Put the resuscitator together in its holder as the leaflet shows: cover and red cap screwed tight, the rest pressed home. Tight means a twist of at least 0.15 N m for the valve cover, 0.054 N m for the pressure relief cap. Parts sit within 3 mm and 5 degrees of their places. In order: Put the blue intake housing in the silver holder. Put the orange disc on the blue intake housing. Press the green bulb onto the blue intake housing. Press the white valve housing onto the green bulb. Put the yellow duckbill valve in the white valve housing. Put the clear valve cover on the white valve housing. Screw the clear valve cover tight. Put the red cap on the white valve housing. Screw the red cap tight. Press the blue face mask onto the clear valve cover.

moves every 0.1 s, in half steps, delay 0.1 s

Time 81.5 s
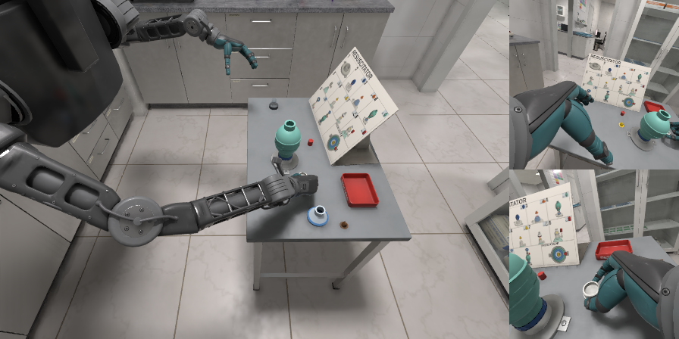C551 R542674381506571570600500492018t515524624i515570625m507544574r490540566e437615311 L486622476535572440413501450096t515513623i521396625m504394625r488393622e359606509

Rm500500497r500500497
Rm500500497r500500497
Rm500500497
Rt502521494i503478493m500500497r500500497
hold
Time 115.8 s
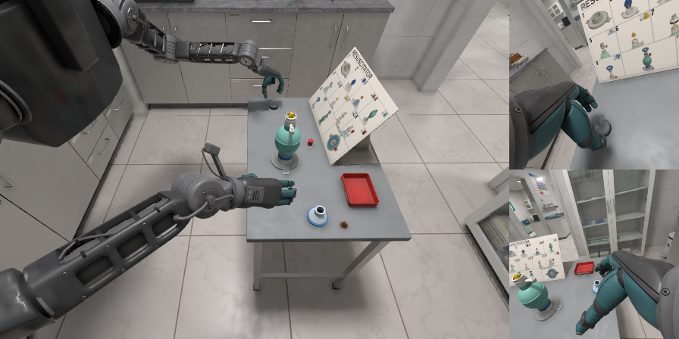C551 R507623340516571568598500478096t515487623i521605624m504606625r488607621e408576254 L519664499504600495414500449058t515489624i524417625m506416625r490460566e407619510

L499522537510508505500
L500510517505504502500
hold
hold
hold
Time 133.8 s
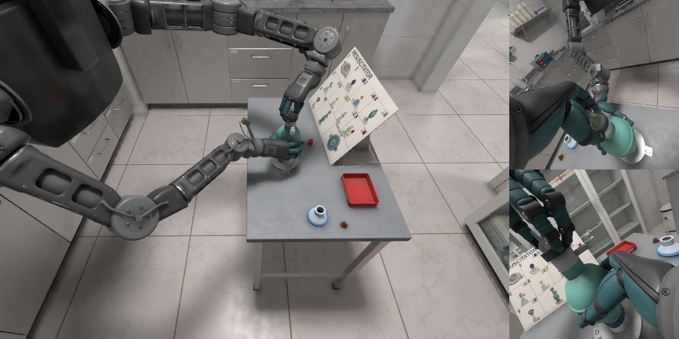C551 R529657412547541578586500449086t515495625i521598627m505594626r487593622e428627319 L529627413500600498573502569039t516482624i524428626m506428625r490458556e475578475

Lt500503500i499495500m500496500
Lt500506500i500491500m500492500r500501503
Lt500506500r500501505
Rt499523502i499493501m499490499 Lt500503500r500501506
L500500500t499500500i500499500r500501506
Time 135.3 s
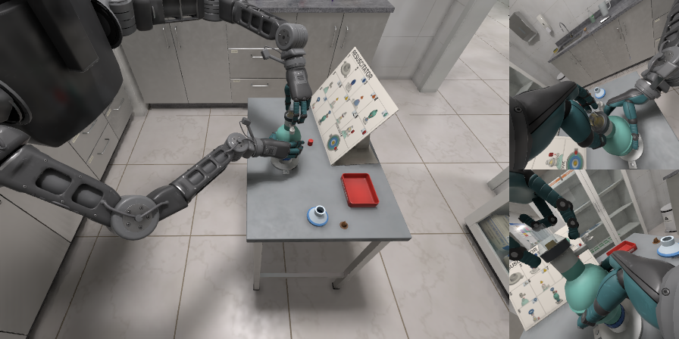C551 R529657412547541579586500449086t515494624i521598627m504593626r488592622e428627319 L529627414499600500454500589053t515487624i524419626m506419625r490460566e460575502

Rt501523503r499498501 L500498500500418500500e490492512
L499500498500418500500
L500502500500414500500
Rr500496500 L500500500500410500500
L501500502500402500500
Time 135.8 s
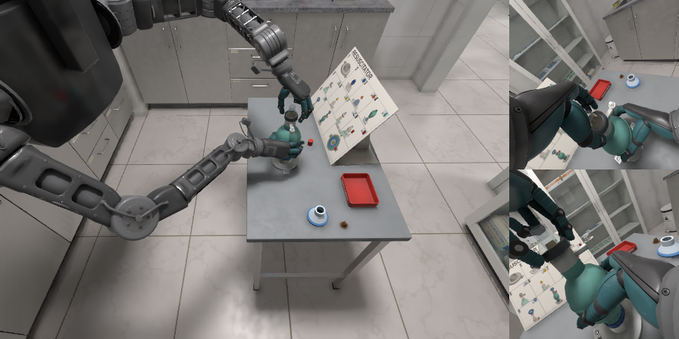C551 R529657412547541578586500449087t515494625i521598627m504593626r487592622e428627319 L529627414500600499406500535053t515487624i524419626m506419625r490460566e460574502

L501500502503394501500e542506443
L501500502503388501500
L500500500503386501500e553508414
L498502501503396501500
L498500501503416501500
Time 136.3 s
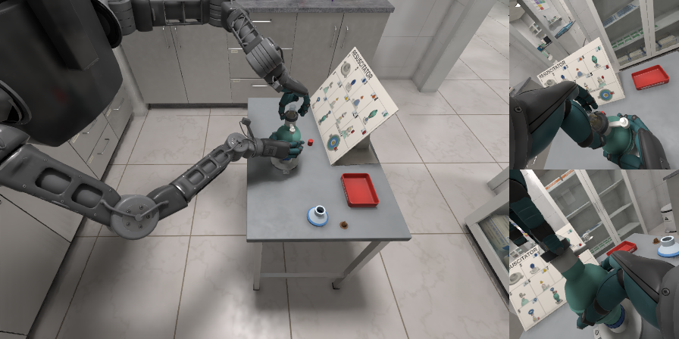C551 R529657412547541578586500449087t515494625i521598627m504593626r487592622e428627320 L530627414500600498417499445053t515487624i524419626m506419625r490460566e471577485

Rt500524502r501498500 L498500501503444501500
L498502501503472501500
hold
L498500501501500502500
hold
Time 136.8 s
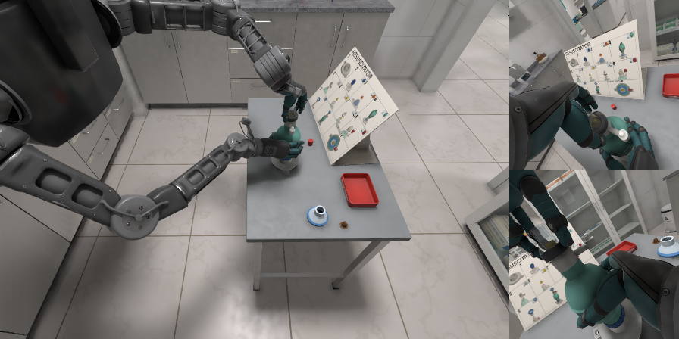C551 R529657412547541578586500449086t515494624i521598627m504593626r488592622e428627320 L529627414500600499433499425053t515487624i524419626m506419625r490460566e474578478

hold
L498500501
Lt500495500i500505500m500505500
hold
L498500501t500495500i500505500m500505500
Lt500496500i500506500m500505500
Lt500496500i500506500m500505500
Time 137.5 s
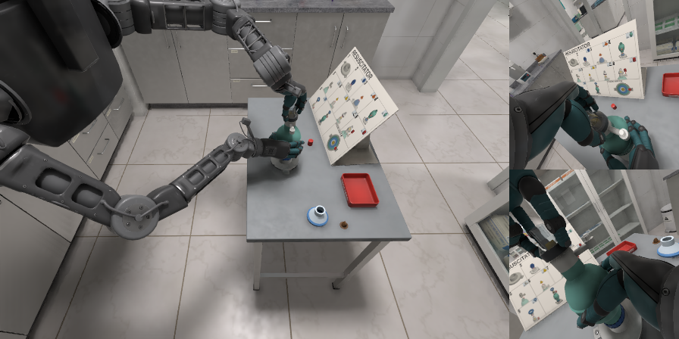C551 R529657412547541578586500449086t515494624i521598627m504593626r488592622e428627320 L529626414500600499433499426043t515483624i524424626m506425625r490460566e473578478

Lt500501500i500506500m500505500
Lt500496499i500503499m500502499
Lt501487498i499505499m500505498r500500498
Lt501478495i499508498m500508497r500500497
Lt501477495i499510498m500509497
L500500500502514499500t501477495i499512497m500511497r500500497
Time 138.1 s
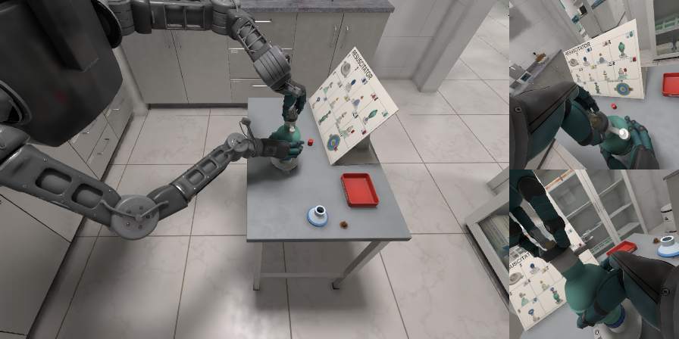C551 R529657412547541578586500449086t515494624i521598627m504593626r488592622e428627320 L529626414500600499433499426038t515481624i524428626m506428625r490460564e473578478

L500500500500536500500r500500497e490486530
L500500500500566500500
L500500500498592501500r500500497
L500500500498606501500
L498500501497612499500r500499497e448488582
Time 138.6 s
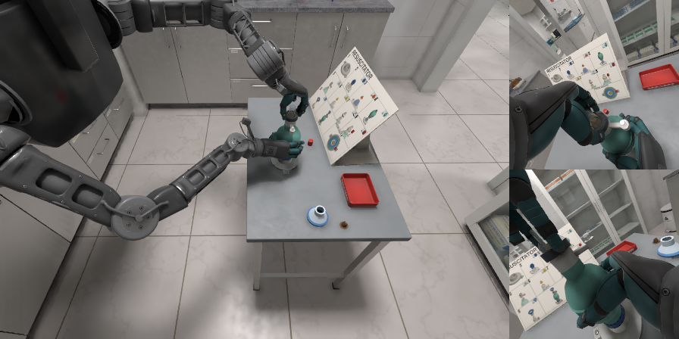C551 R529657412547541578586500449086t515494624i521598627m504593626r488592622e428627319 L529627414499600500405499468037t515481624i524429625m506428625r490460559e467576492

L498500501497610499500
L498500501497604499500e462482551
Rt499523502r500497500 L500500500498596501500t502478495r500499499
L500500500498588501500
L499500498496584501500
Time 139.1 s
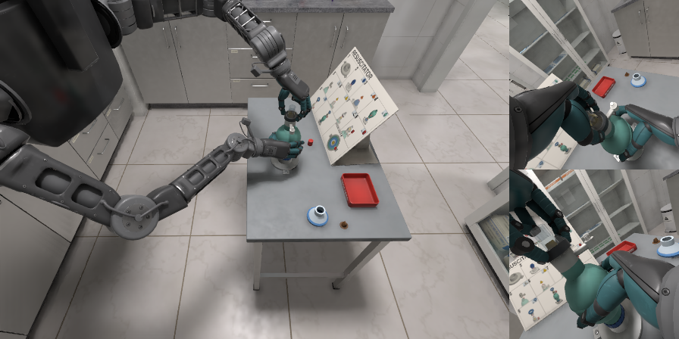C551 R529657412547541578586500449086t515494624i521598627m504593626r488592622e428627319 L529627414500600501416499555037t515481624i524429625m506428625r490458557e459573503

L500500500496582501500r500499499
L500500500497582499500e513508484
L500500500499584498500
L499500498500592500500e530530456
L497502499498602501500
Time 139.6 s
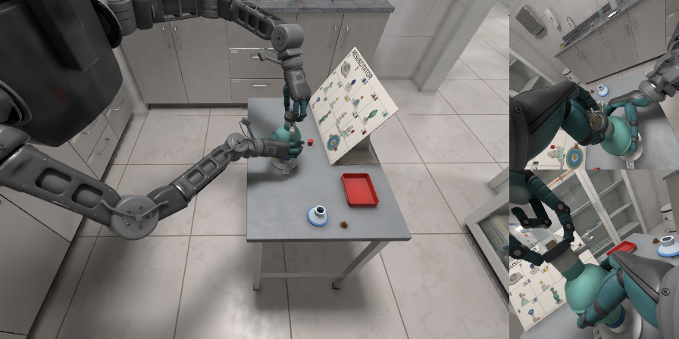C551 R529657412547541578586500449086t515494624i521598627m504593626r488592622e428627320 L529627414500600500474500597037t516481624i524429625m506428625r490457556e462576498

L497502499498612501500
L497502499498614501500
L497502499500602500500
L497502499500582500500t501479495i498511498m500509497e539490419
L496500501503554501500t500490498i499505499m500504499
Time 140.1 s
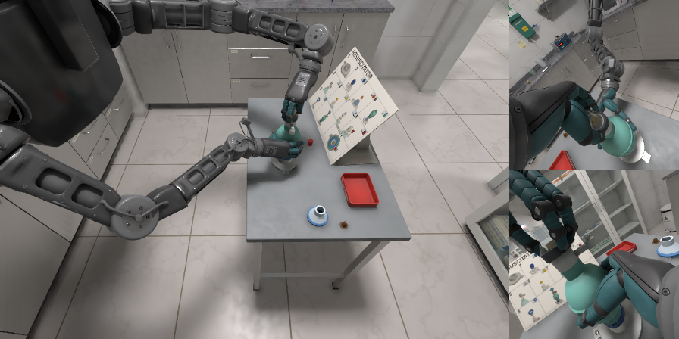C551 R529657412547541578586500449086t515494624i521598627m504593626r488592622e428627319 L529627413500600499560501580037t516481624i524429625m506428625r490457556e473579478

L498500501503526501500t500501500i500499500m500499500
Lt500502500i500498500m500498500
Lt500504500i500496500m500495500
Lt499506500i500491500m500491500r500501503
Lt499506500i500493500m500493500r500502506
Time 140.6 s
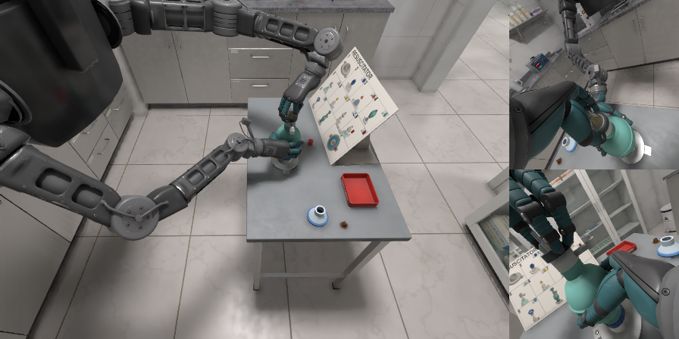C551 R529657412547541578586500449086t515494624i521598627m504593626r488592622e428627319 L528627413499600500573501568045t516485624i524425626m506425625r490457556e475578474

Lt499502500r500502508
Lt499499500
L498500501500484500500r500501504
L500500500500462500500i499500500
L500502504502432499500
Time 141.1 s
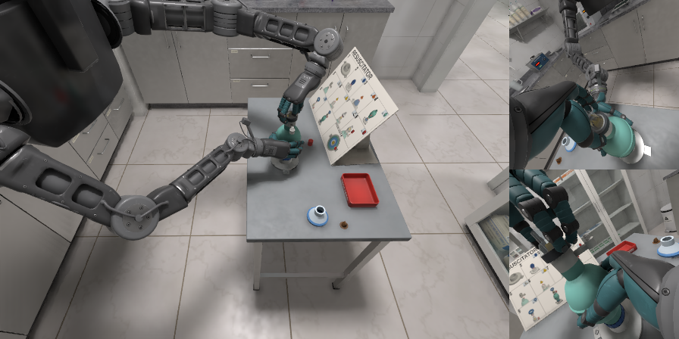C551 R529657412547541579586500449086t515494624i521598627m504593626r488592622e428627319 L528627413500600500568501573053t515488624i524420626m506419625r490460565e474579478

L501502502502406499500r500500501e457502589
L501500502500392500500
L501500502500390500500
L498500501498396501500e456482568
L498500501497406499500
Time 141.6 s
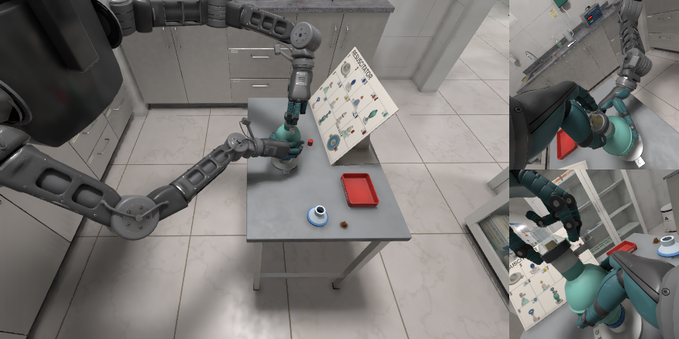C551 R529657412547541579586500449086t515494624i521598627m504593626r488592622e428627319 L529627414500600501500499600053t515487624i523420625m506419625r490460566e465579495

L500498500499414498500
L500500500500416500500
L500500500500416500500
L500500500500414500500
L500500500500412500500
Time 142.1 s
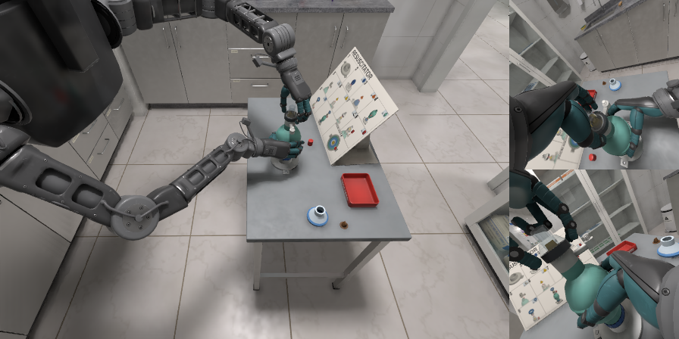C551 R529657412547541579586500449086t515494624i521598627m504593626r488592622e428627319 L529627414500600500425500566053t515487624i523420625m506419625r490460566e459574503

Rt500523502i500494501r499498501 L500500500500408500500
L500500500502400499500
Rr499496501 L501500502502392499500
L500500500502386499500
L499500503503386501500e549516415
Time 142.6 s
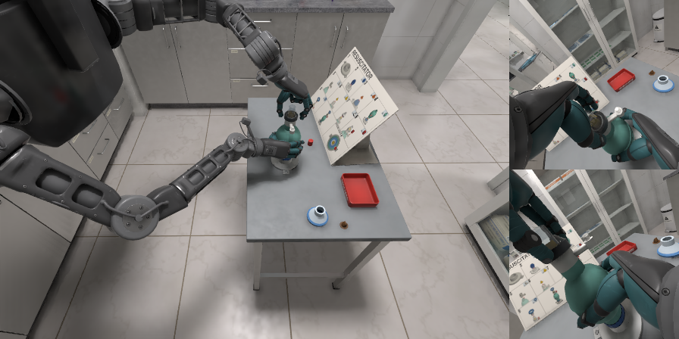C551 R529657412547541578586500449086t515494624i521598627m504593626r487592623e428627319 L529627414500600499401500486053t515487624i523420625m506419625r490460566e467578492

Rr500497500 L498500501503400501500
L498502501503420501500
L496504501503450501500e520502456
hold
L499498503501496502500
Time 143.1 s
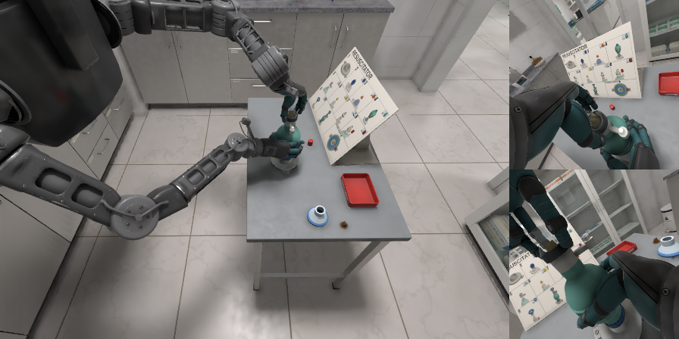C551 R529657412547541578586500449086t515494624i521598627m504593626r487592623e428627319 L529627414501600499433500426053t515487624i523420625m506419625r490460566e473579478

L500500500501500502500
hold
Lt500497500i500502500m500502500
Lt500495500i500505500m500505500
Lt500495500
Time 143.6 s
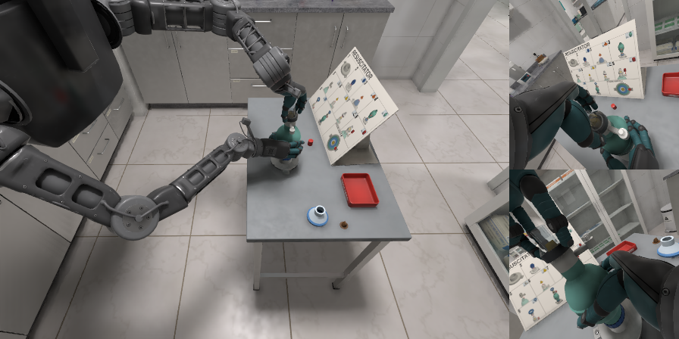C551 R529657412547541578586500449086t515494624i521598627m504593626r487592623e428627319 L529627414500600500433500426051t515486624i523421626m506420625r490460566e474579478

Lt500496500i500505500m500505500
Lt500496500i500505500m500505500
Lt500496500i500505500m500505500
Lt500501500i500502500m501500500
L498502501500516500500t500494499i500503499m500503499r500500499
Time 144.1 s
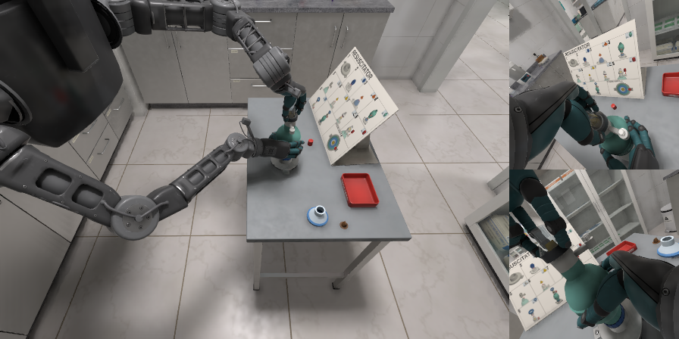C551 R529657412547541578586500449086t515494624i521598627m504593626r487592623e428627319 L529627414500600500433500426041t515482625i524427626m506426626r490460566e474579478

L499502503497540499500t501485497i499506498m500506498r500500497
L499502503497570499500t501477495i499510498m500510497
L501502502499594498500r500500497
L500502500499610498500t501478495i499511498m500511497r500500497e452488582
Rr501496500 L498502501500614500500
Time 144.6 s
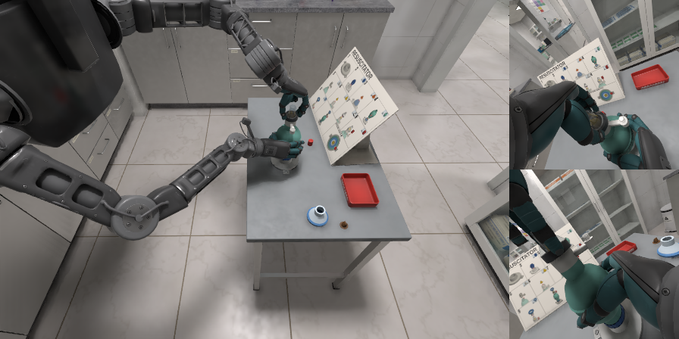C551 R529657412547541578586500449086t515494624i521598627m504593626r487592623e428627319 L529627414501600500402500480038t515480624i524428625m506427625r490460562e466577493

L498502501498608501500r500500497
L498502501497602499500e463484548
L500502500497596499500m500510497r500499497
L500502500497588499500
L500502500498582501500e497498503
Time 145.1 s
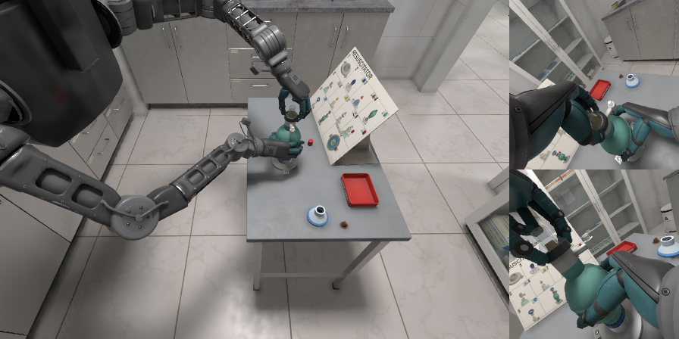C551 R529657412547541578586500449086t515494624i521598627m504593626r487592622e428627319 L529627414501600500422501563038t515480624i524428625m506428625r490459558e458575504

L500502500498582501500r500499499
L500502500500584500500
L499502498499584498500
L497502499500594500500r500499499
L497502499498604501500
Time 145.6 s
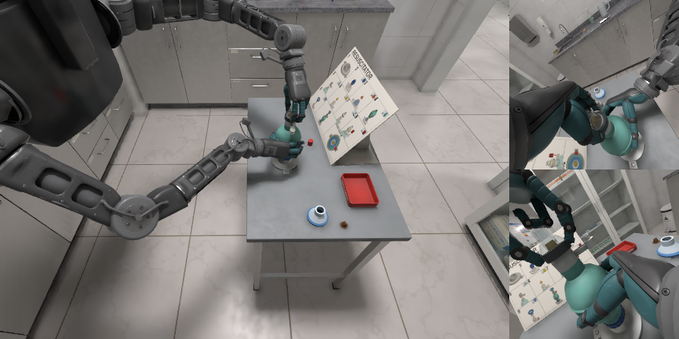C551 R529657412547541578586500449086t515494624i521598627m504593626r487592622e428627320 L529627414501600500485500599038t516480624i524428625m506428625r490458557e462577498

L497502499498612501500
L497504499500614500500
L497502499501600502500
L497502499501578502500e536490422
L496502500503548501500t495478495
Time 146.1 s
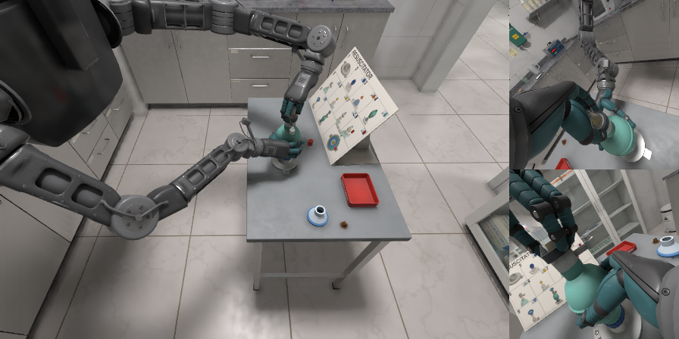C551 R529657412547541578586500448086t515494624i521598627m504593626r487592622e428627320 L529627414501600498566501575037t521481624i523428625m506429625r490457556e473579478

hold
Lt492478495m500508498
hold
Lt494481496i500509498m500507498
Lt497492499i500504499m500503499
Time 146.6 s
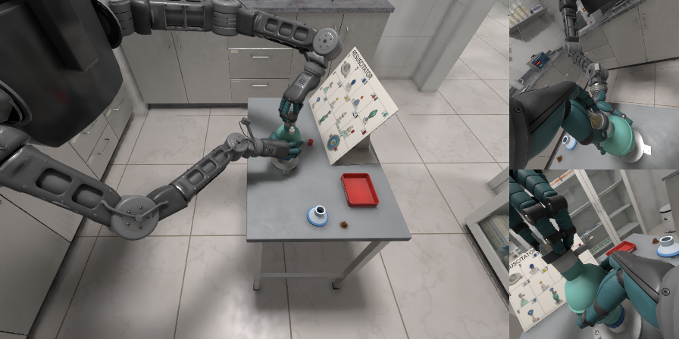C551 R529657412547541578586500448086t515494624i521598627m504593626r487592622e428627320 L529627414500600500572500569037t520481624i523428625m506429625r490457556e475578475

Lt501501500i500499500m500499500
Lt501503500i500497500m500497500
Lt500504500i500495500m500495500
Lt497506500i500492500m501492500r500501504
Lt495505500i500494500r500501505
Rt498524502i499495501r501497500 Lt496502500r500501505
